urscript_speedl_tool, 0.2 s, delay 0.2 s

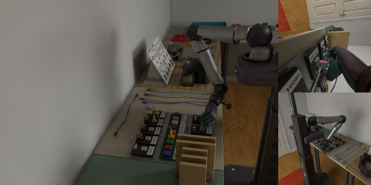R 282 834 1195, -71 69 -11, 6 -10 -99, 2, tips 17 33 106, 19 56 108, 7 45 64, -10 43 57, -22 41 51. Base. Camera 885, -3 46 89, 100 6 0

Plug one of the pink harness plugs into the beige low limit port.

speedl(in_tool([0.020, -0.005, 0.022, 0.00, 0.00, 0.00]), a=5)
rq_move(255)
set_thumb([0.000, 0.006, 0.000])
set_index([0.000, -0.005, 0.000])
set_middle([0.000, 0.006, -0.007])
set_ring([0.000, 0.000, 0.000])
set_little([0.000, 0.000, 0.000])
set_base([0.000, 0.000, 0.00])
